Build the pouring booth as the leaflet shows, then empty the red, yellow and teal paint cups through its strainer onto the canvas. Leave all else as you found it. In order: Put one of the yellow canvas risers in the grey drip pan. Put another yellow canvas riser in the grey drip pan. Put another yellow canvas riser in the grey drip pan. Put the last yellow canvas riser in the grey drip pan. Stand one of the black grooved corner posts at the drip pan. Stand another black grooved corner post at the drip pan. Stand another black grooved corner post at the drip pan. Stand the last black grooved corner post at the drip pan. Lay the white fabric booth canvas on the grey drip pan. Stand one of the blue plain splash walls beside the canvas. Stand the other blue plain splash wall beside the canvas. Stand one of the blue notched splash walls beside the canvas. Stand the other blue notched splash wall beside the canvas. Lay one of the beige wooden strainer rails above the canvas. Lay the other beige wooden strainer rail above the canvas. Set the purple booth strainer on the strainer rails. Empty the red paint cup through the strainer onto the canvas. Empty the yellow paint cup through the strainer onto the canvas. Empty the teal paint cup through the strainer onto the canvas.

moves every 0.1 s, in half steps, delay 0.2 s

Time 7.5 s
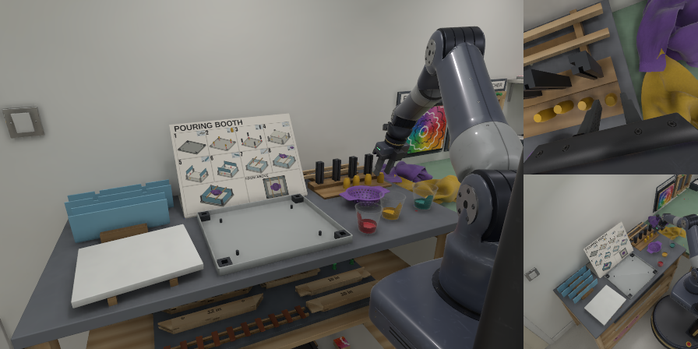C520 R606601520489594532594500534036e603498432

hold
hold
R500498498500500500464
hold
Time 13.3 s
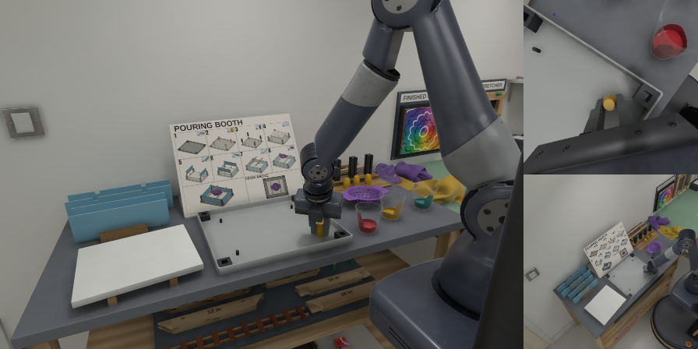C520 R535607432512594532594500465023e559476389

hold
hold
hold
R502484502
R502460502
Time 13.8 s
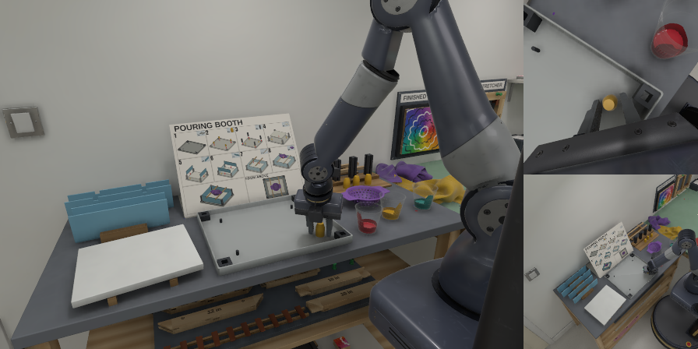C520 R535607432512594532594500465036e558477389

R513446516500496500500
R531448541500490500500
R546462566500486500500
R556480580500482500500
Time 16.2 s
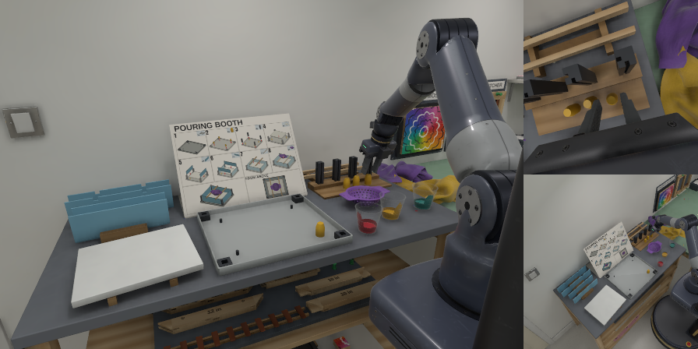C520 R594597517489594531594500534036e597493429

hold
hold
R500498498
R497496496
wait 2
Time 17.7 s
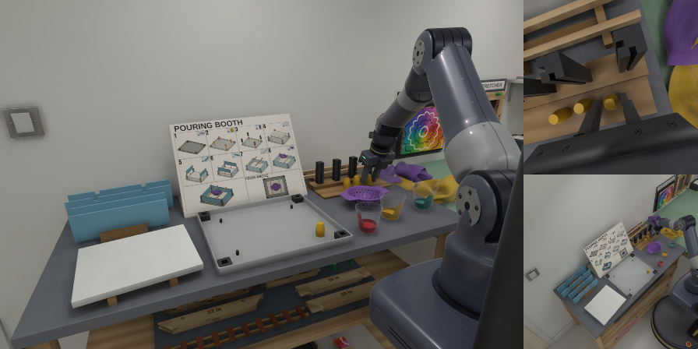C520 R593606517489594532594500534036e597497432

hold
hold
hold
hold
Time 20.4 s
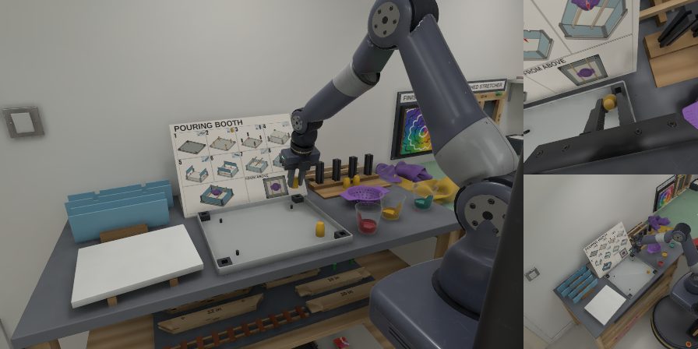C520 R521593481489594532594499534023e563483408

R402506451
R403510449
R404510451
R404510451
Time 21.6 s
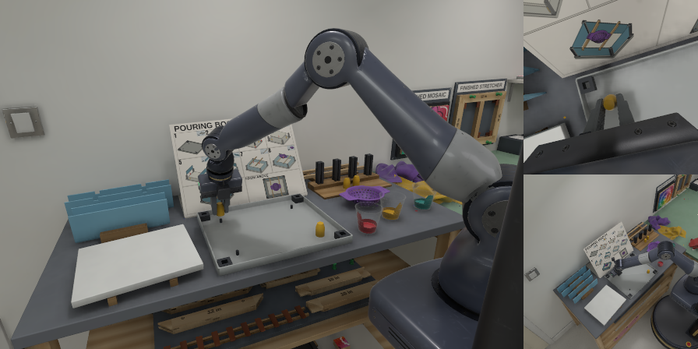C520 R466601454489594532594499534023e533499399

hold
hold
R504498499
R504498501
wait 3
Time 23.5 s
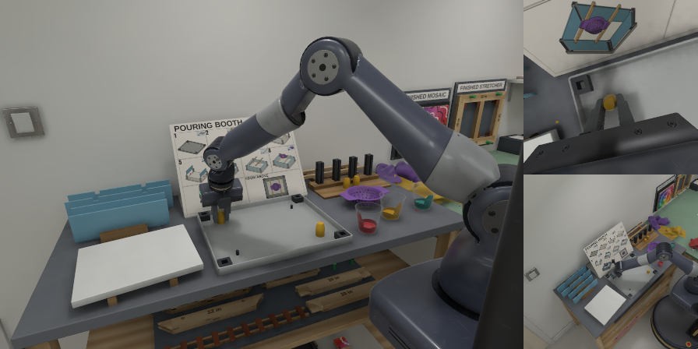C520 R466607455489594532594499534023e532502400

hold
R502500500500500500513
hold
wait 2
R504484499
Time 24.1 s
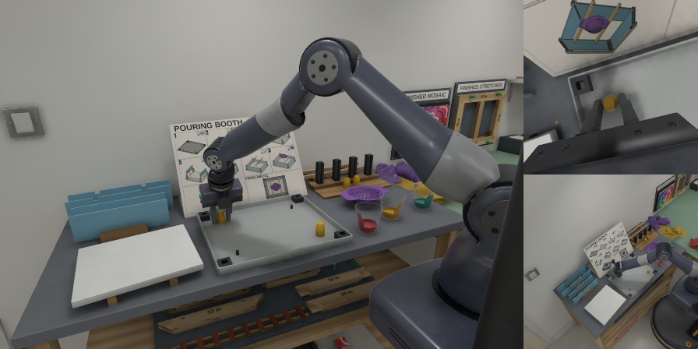C520 R466607455489594532594499534035e531502400

R504456499
R518434507500502500500
R543424520500506500500
R569438535500510500500
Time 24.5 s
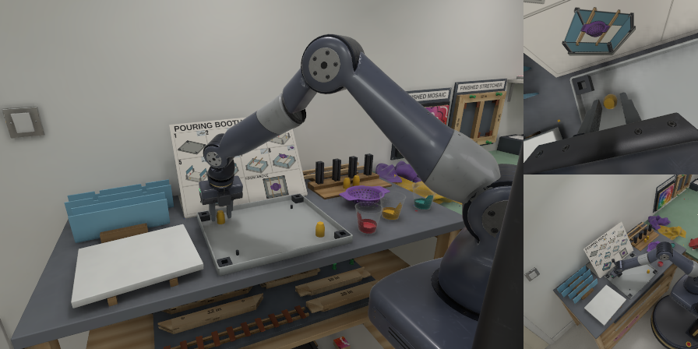C520 R466604455489594532594499534036e533500399

R587466545500512500500
R596490549500514500500
R600500551500514500500
R600500551500514500500
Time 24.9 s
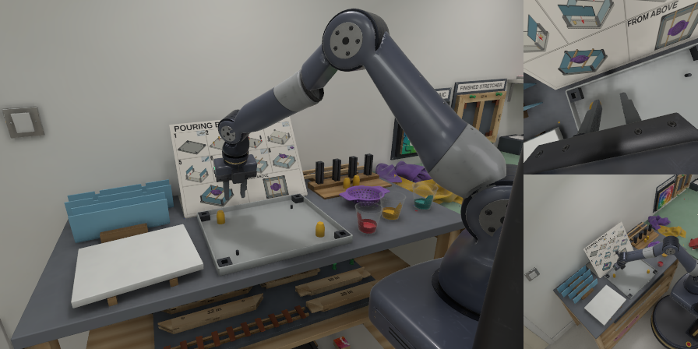C520 R479591461491594533596500528036e543491400

R600500551500514500500
R600500551500514500500
R600502551500514498500
R600502551500514498500
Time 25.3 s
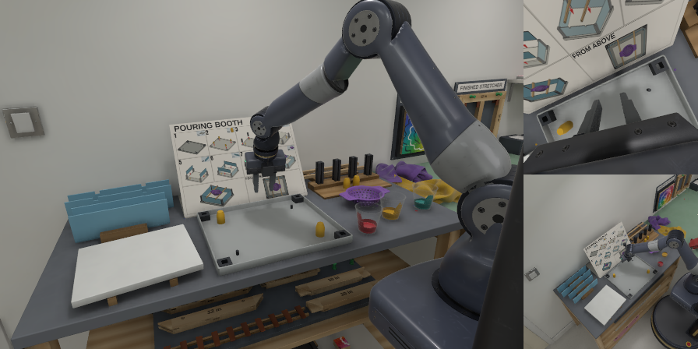C520 R501592472494594533598500518036e553486404

R602502550502516500500
R600500551502514500500
R598500549500514500500
R600500551500514500500
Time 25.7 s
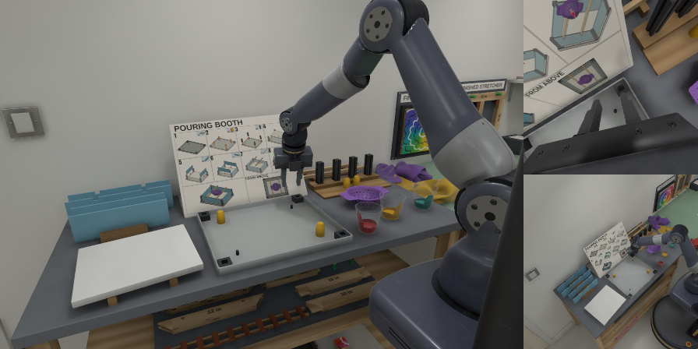C520 R523592484498594534600500507036e562485409

R600500551500514500500
R600500551502514500500
R600500551502514498500
R598500549500514498500
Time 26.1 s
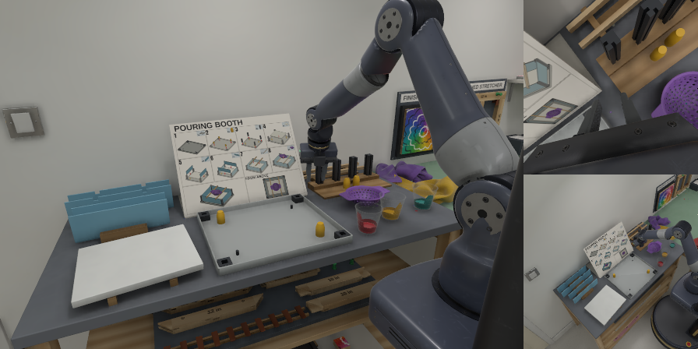C520 R544593495501594533600500497036e571485414

R596502549500514500500
R580508539502512500500
R552522524502508500500
R523522512
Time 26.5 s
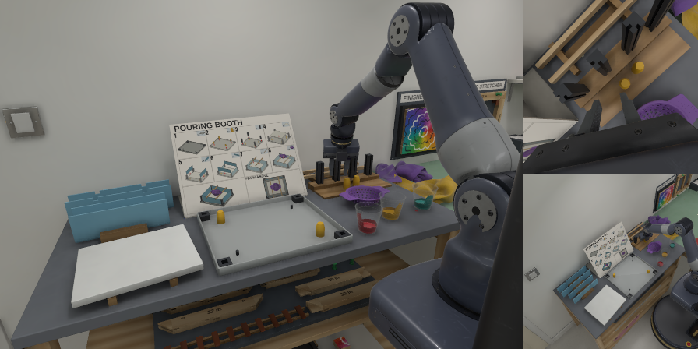C520 R565593506505594533599500486036e579487420

R509510502
hold
hold
hold
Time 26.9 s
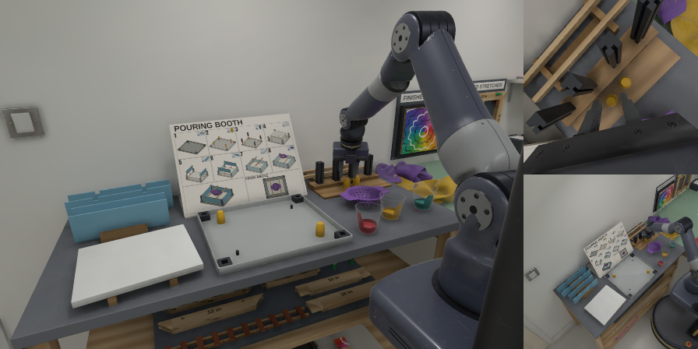C520 R573597510506594533598500483036e582490424

hold
R500500498
hold
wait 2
R500518498
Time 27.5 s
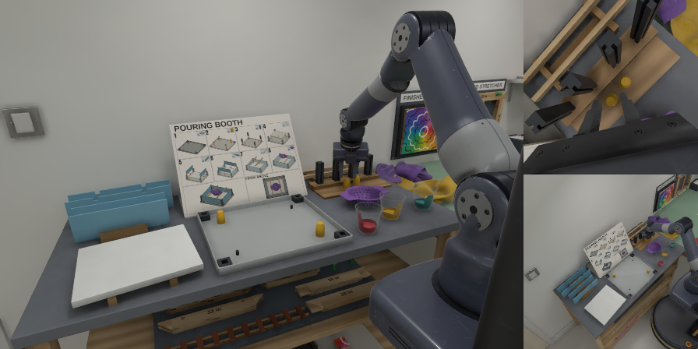C520 R573597509506594534598499483036e582490424

R498536498500502500500
R498542500
R500536500
R502522498
hold
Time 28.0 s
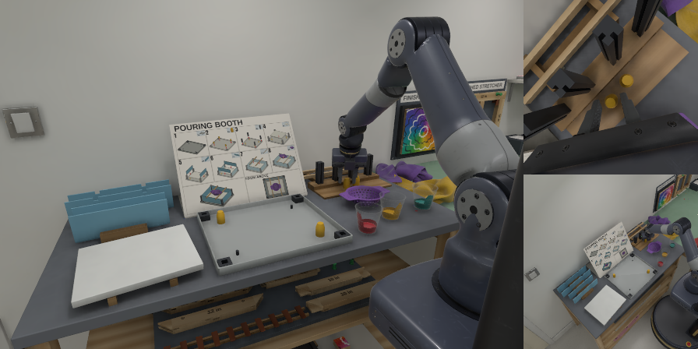C520 R572604509507594533598499482036e581493427

hold
R502498500500500500464
hold
hold
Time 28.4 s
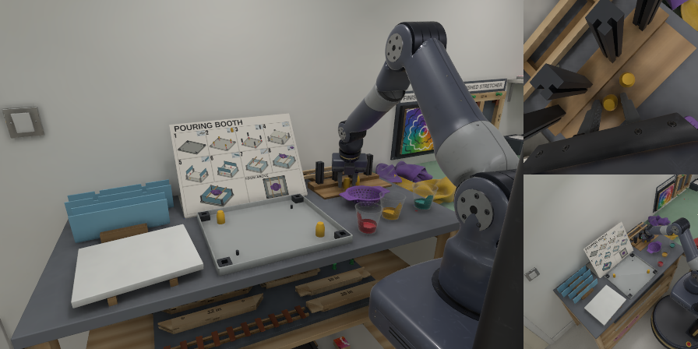C520 R572607509507594533598499482036e580494428

hold
hold
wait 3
R497472495
R487450488
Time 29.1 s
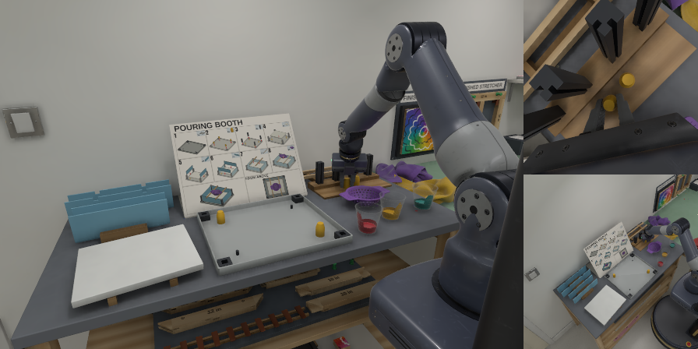C520 R572607509507594533598499482023e580494428

R459452470
R433472453
R418488441
R414496438
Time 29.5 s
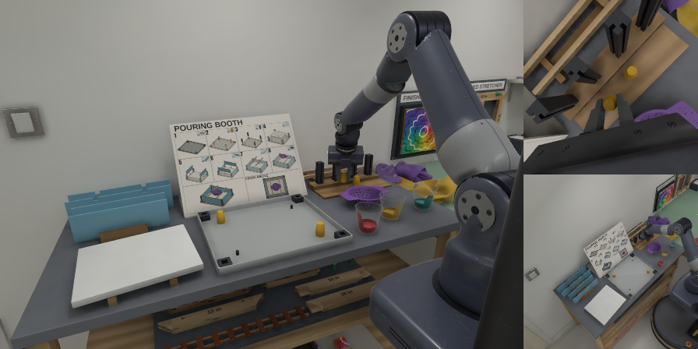C520 R566599505507594533598499482023e579490423

R409498437
R411500437
R413500436
R414500438
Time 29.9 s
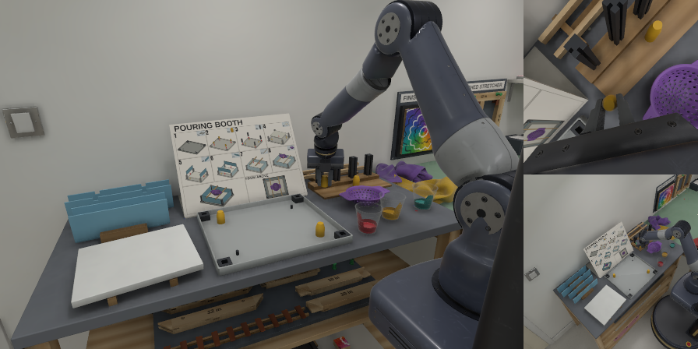C520 R547598492507594534598499482023e570486416

R414500438
R416502442
R438508456
R463516471
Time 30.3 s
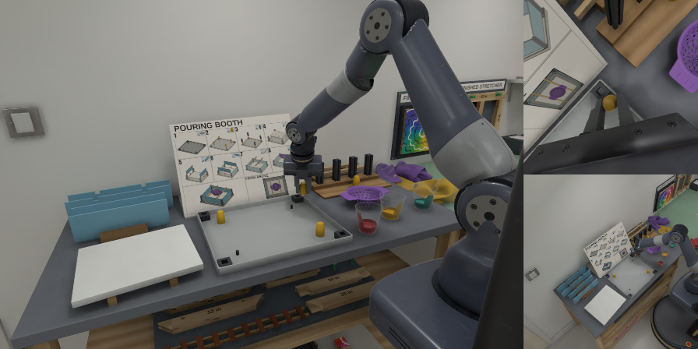C520 R527598479507594534598499482023e561485409

R485512485
hold
R502498500
hold
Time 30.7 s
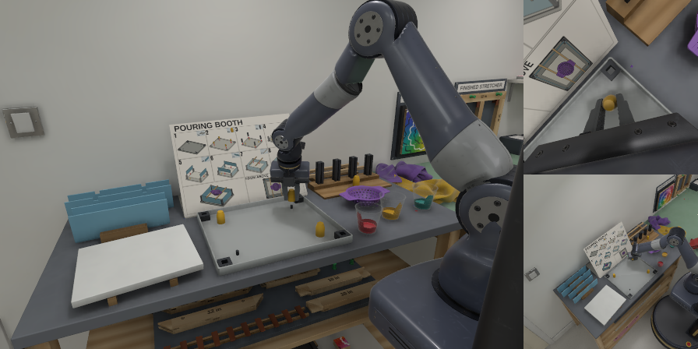C520 R520601473507594533598499482023e556487407

hold
hold
hold
R504498501
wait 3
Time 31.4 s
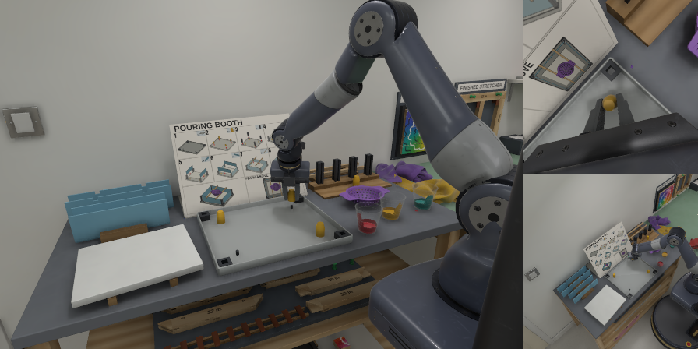C520 R520601474507594533598499482023e556487407

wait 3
R502508500
R502518498
R502524498
R500522500
R500520500
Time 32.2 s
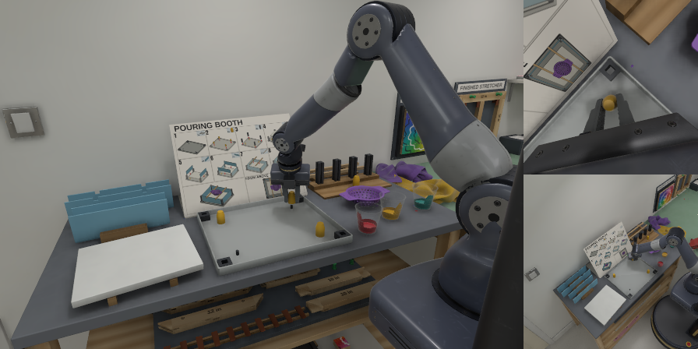C520 R520603474507594533598499482023e555487408

R502520500
hold
R502502500
hold
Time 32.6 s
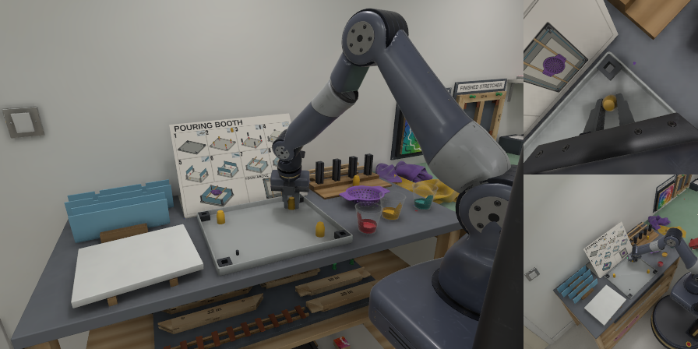C520 R520608474507594533598499482023e553490410

hold
R502502500500500500513
hold
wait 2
R502484500
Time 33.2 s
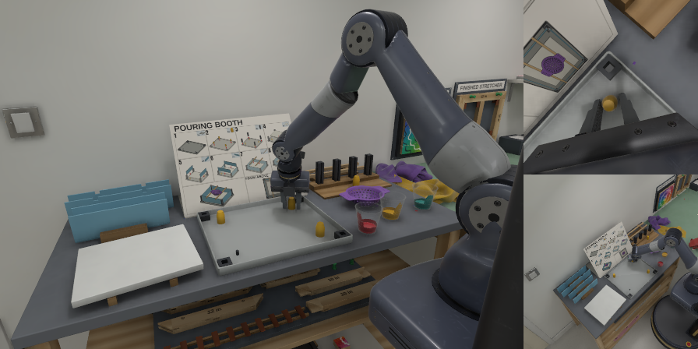C520 R520608474507594533598499482036e553490410

R504460499
R514438507500498500500
R532426518500492500500
R554438534500488500500
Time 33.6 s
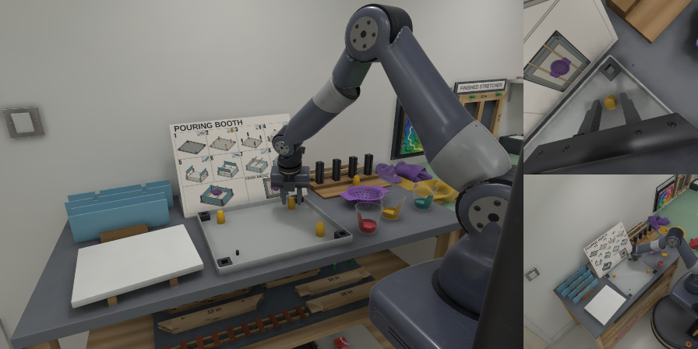C520 R520603474507594533598499482036e554488409

R573464546500484500500
R583488554500480500500
R585498556500478500500
R585502554500480500500
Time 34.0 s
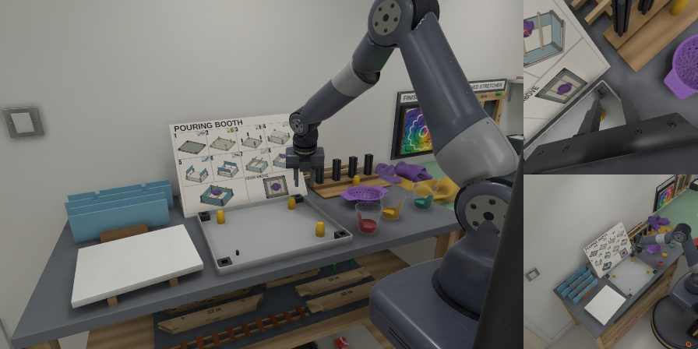C520 R533592482503594534600499492036e564482407

R587502555500480500500
R587500555500478500500
R587500553500478500500
R585502554500480500500
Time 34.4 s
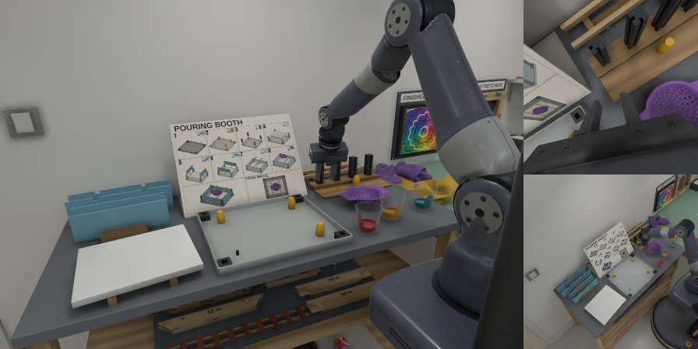C520 R551593495498594533600500508036e574483413

R585502554500480500500
R583500554502478500500
R582502552502478500500
R568508541500484500500
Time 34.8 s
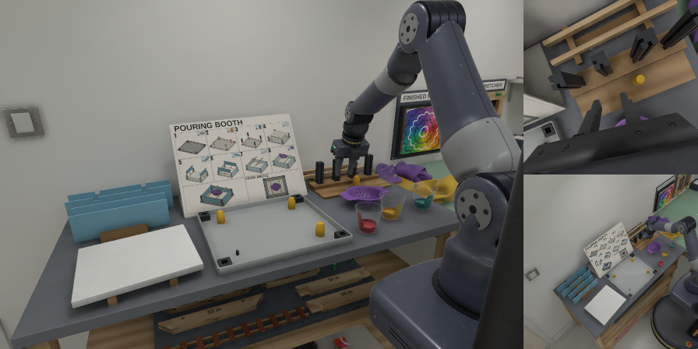C520 R570593507492594532597500524036e584486420

R542522524500490498500
R519522510
R505510503
hold
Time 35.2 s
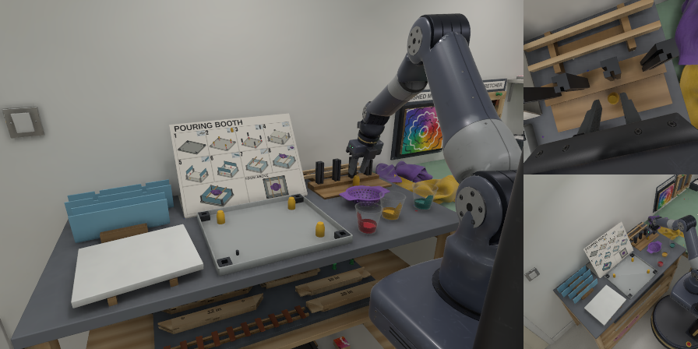C520 R582597514489594531594500534036e591491427

hold
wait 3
R499498496
hold
hold
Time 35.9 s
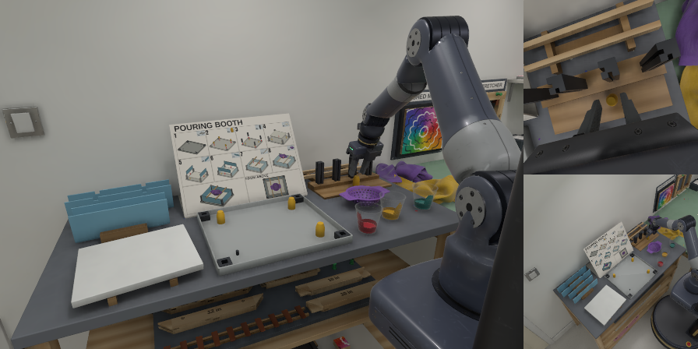C520 R582597515489594531594499534036e591492428

hold
R502518498
R502536498500500502500
R502542498
R502536498
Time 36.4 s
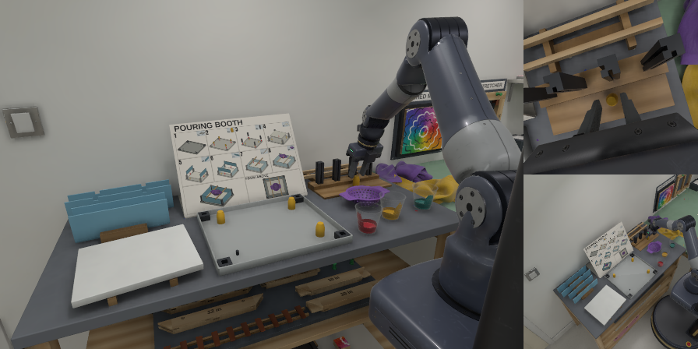C520 R582600514489594531594500534036e591492428

R500520500
hold
hold
R502498498502500500464
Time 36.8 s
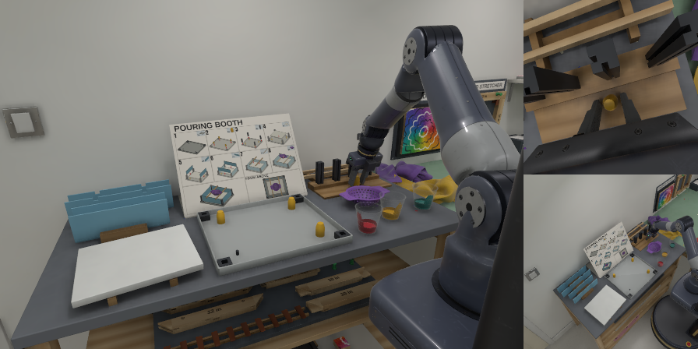C520 R582607514488594531594500534036e591496431

hold
R502498498500500500500
hold
hold
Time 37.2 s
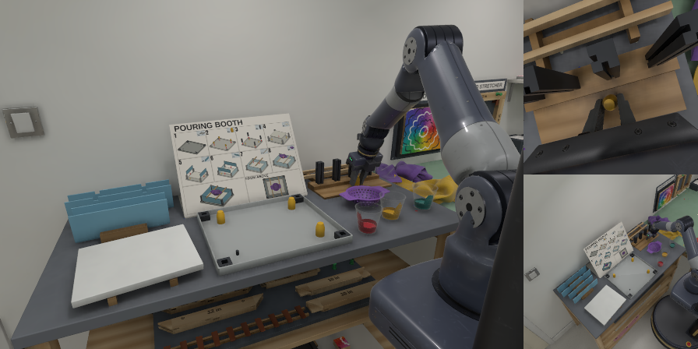C520 R582607514489594532594500534023e591496431

hold
R497472495
R489450486
R466452462
R440470439
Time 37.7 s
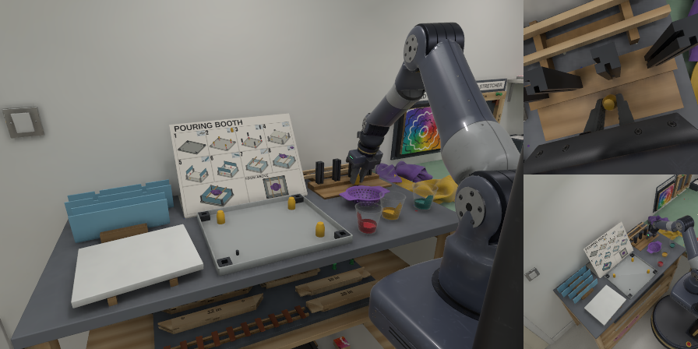C520 R582603514489594532594500534023e591495430

R425482426
R424492422
R424496420
R424496420
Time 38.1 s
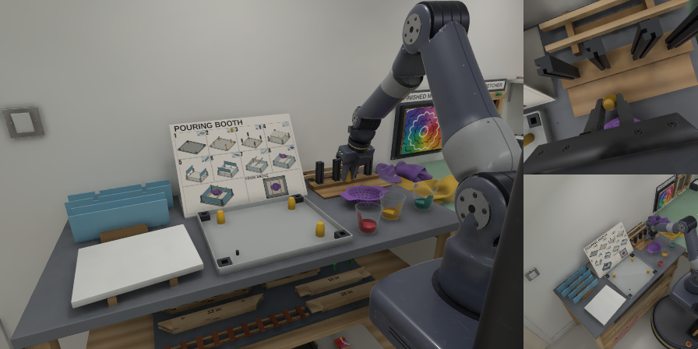C520 R568597501489594532594500534023e586486421

R424496420
R422496420
R422494420
R424494420
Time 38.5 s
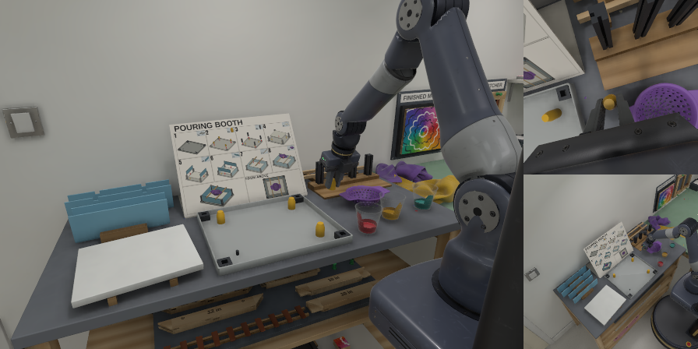C520 R552596484489594532594499534023e578480411

R424496420
R424496422
R424496422
R424496422
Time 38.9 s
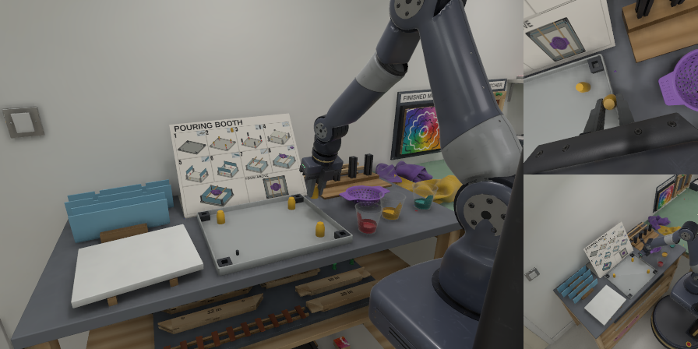C520 R534595466489594532594499534023e571477401

R424496420
R424496420
R424496422
R424496422
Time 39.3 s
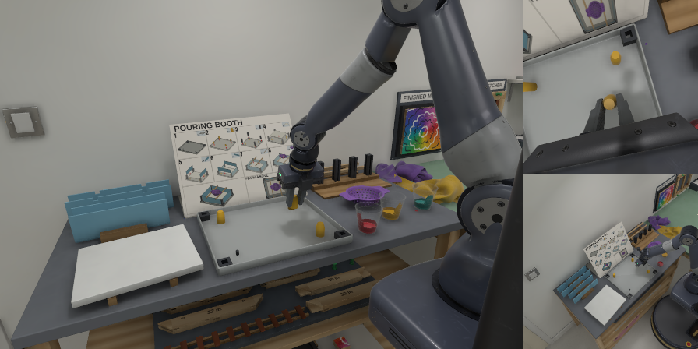C520 R517595449489594532594499534023e565475393

R424496422
R424496422
R424496422
R424496422
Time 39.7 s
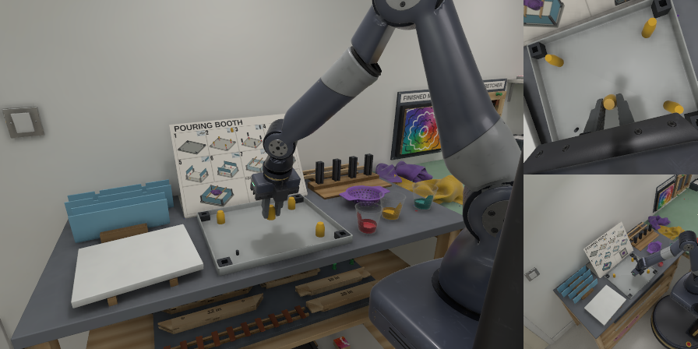C520 R500594432489594532594499534023e557476385

R432504430
R443516440
R466530462
R486536482
